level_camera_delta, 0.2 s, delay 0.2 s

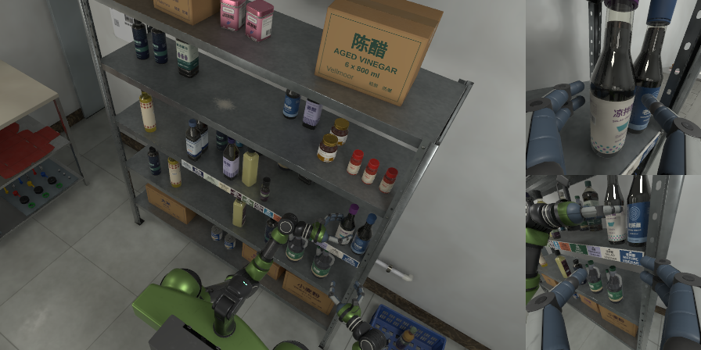R 438 1466 760, 3 9 100, 100 0 -3, 75, tips 0 -47 146, 12 45 147, -12 45 146. L 447 1387 982, 96 1 29, 29 0 -96, 81, tips 0 50 145, 12 -48 146, -12 -48 147. Base. Camera 2442, 6 74 67, 100 -8 0

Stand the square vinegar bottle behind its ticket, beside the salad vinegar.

R500500500500500500501i500500500m500500500 L437499482500500500499t500500500i500500500m500500500 B500500500
